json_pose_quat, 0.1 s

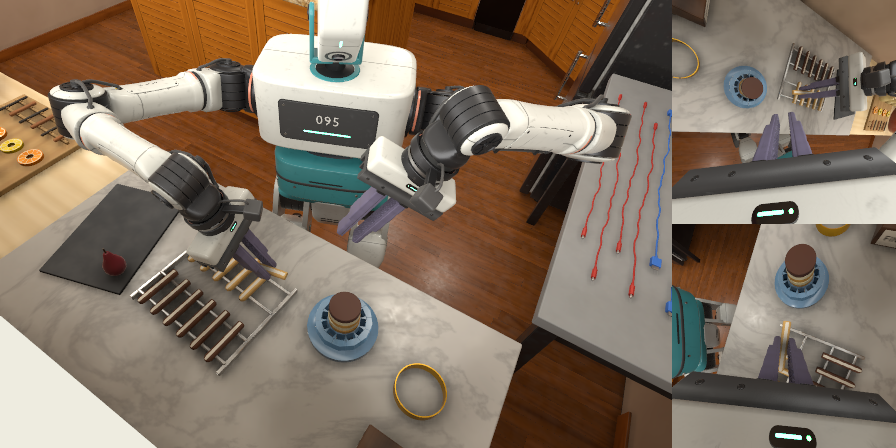R 430 -65 989, -13 34 -93, 95 -22 -21, 14. L 417 86 1125, 0 -47 -88, 0 -88 47, 17. Base. Camera 812 98 1618, -63 -6 -77, -15 99 5
{"right": {"position": [0.430, -0.065, 0.989], "rotation": [0.177, -0.780, -0.597, -0.054], "gripper": 0.014}, "left": {"position": [0.417, 0.086, 1.125], "rotation": [0.243, 0.970, 0.000, 0.000], "gripper": 0.017}, "base": [0.000, 0.000, 0.000]}

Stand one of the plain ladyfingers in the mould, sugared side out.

{"right": {"position": [0.428, -0.066, 0.997], "rotation": [0.218, -0.882, -0.415, -0.041], "gripper": 0.010}, "left": {"position": [0.417, 0.062, 1.125], "rotation": [0.244, 0.970, 0.000, 0.001]}}
